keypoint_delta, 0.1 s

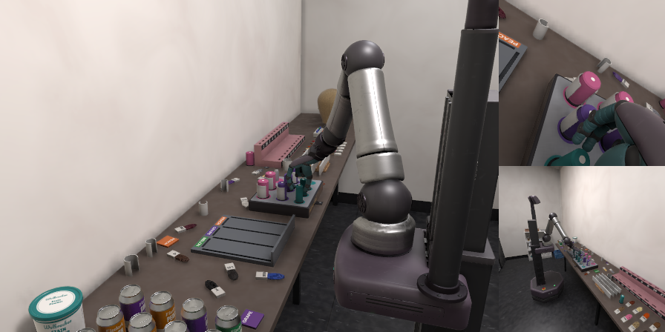R 160 544 1327, -2 100 0, -82 -2 57, 35, tips 15 22 124, 24 72 126, 7 72 125, -10 41 63, -22 40 57. Base. Camera 642, -1 33 94, 100 3 0

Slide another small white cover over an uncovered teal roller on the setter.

R500489500496499502503499497t499500500i500499500m500501500r500500501l500500501 B500500500
